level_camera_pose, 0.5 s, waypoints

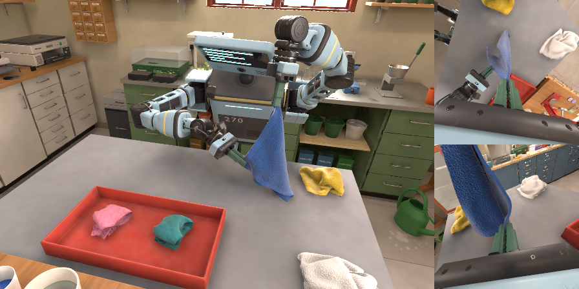R 107 538 803, 75 39 -53, -57 0 -82, 3. L 190 297 780, -10 98 -15, 12 -13 -98, 4. Base. Camera 1476, 1 50 86, 100 -2 0
R527634451575539447443500418003 L547574445490598485512487402004 B500500500

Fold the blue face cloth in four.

R513629454575551458451500413002 L543575446485598487484485403001
